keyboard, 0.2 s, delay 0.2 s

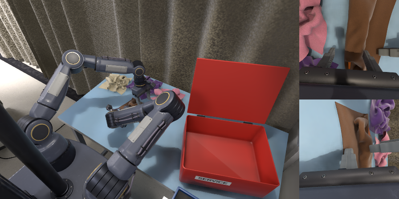R -99 850 702, 31 67 68, 47 -73 50, 0. L -32 816 778, 13 99 -12, -69 0 -73, 69. Base. Camera 868, 0 72 70, 100 0 0

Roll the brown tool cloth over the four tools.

L> f5
